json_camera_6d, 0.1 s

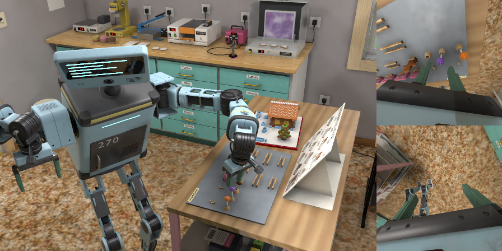R -492 184 1256, 4 87 49, -83 30 -47, 110. L 177 218 1466, -10 75 65, -82 31 -48, 43. Base. Camera 1012, -4 -87 -49
{"right": {"position": [-0.492, 0.184, 1.256], "rotation": [0.555, 0.383, -0.738, -0.830, 0.302, -0.468], "gripper": 0.110}, "left": {"position": [0.177, 0.218, 1.466], "rotation": [0.568, 0.578, -0.586, -0.817, 0.314, -0.483], "gripper": 0.043}, "base": [0.000, 0.000, 0.000]}

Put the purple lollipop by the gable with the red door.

{"right": {"position": [-0.492, 0.184, 1.256], "rotation": [0.555, 0.383, -0.738, -0.830, 0.302, -0.468], "gripper": 0.110}, "left": {"position": [0.177, 0.219, 1.467], "rotation": [0.568, 0.577, -0.586, -0.817, 0.314, -0.483], "gripper": 0.043}, "base": [0.000, 0.000, 0.000]}
